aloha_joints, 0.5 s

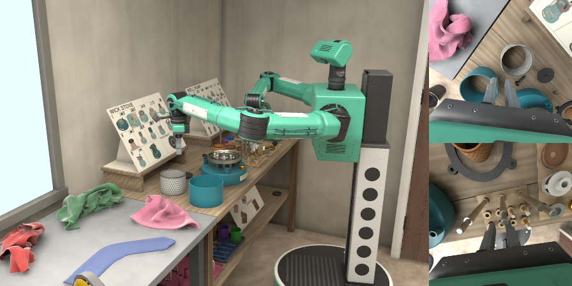R joints 98 43 -98 129 -87 84 102, 428 -143 895, 0 1 -100, -29 -96 -1, 21. L joints 101 43 -93 77 96 -95 -131, 695 317 982, 1 0 -100, 26 -97 0, 17. Torso joints 541. Base. Camera 256 2037 1570, 16 -94 -30, -99 -17 0
[1.755, 0.745, -1.632, 1.339, 1.680, -1.655, -2.287, 0.15, 1.707, 0.756, -1.708, 2.250, -1.525, 1.469, 1.783, 0.19, 0.541, 0.000, 0.000, 0.000]

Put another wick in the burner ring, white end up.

[1.755, 0.744, -1.632, 1.339, 1.679, -1.655, -2.287, 0.15, 1.671, 0.849, -1.739, 2.291, -1.583, 1.457, 1.734, 0.19, 0.541, 0.000, 0.000, 0.000]
